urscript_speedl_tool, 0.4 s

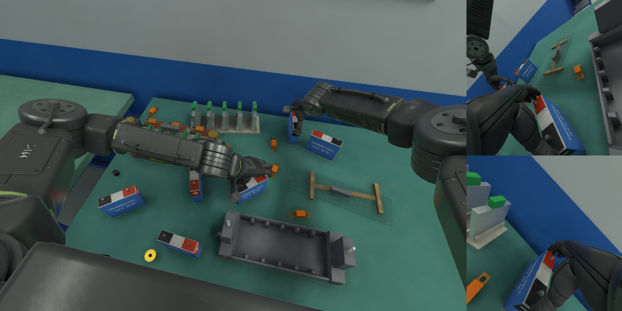R 220 545 532, 0 100 0, 7 0 100, 81, tips 12 -22 97, 18 101 97, 3 101 98, -11 102 95, -24 98 78. L 52 545 280, 0 100 0, -88 0 -48, 81, tips 13 22 97, 18 -101 97, 3 -102 98, -11 -102 95, -24 -98 78. Base. Head 12 55. Camera 1471, 0 82 57, 100 0 0

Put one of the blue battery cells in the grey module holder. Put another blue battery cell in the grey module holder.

speedl(in_tool([0.000, 0.000, 0.005, 0.00, 0.00, 0.00]), a=5) # right
rq_move(0) # right
set_thumb([0.000, 0.000, 0.002]) # right
set_index([0.000, -0.002, 0.002]) # right
set_middle([0.000, -0.014, 0.009]) # right
set_ring([0.000, -0.016, 0.009]) # right
set_little([0.000, -0.012, 0.009]) # right
speedl(in_tool([0.000, -0.001, 0.004, 0.00, 0.00, 0.00]), a=5) # left
rq_move(0) # left
set_thumb([0.000, 0.003, -0.003]) # left
set_index([0.000, 0.013, 0.009]) # left
set_middle([0.000, 0.016, 0.009]) # left
set_ring([0.000, 0.015, 0.009]) # left
set_little([0.000, 0.012, 0.009]) # left
set_base([0.000, 0.000, 0.000])
set_head([0.00, 0.00])
